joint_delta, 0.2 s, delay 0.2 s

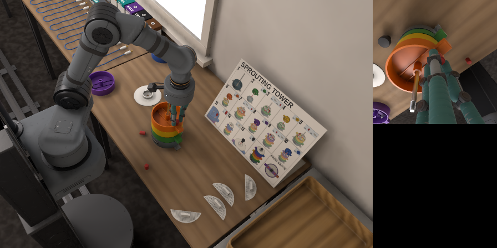R joints -49 85 20 106 -16 64 -54, 439 -73 165, 0 3 -100, 0 -100 -3, 20. Torso joints 713. Base. Camera -21 -618 1092, 41 44 -80, 79 -61 8

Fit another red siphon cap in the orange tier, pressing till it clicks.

R498500503503505497500497 B500500500
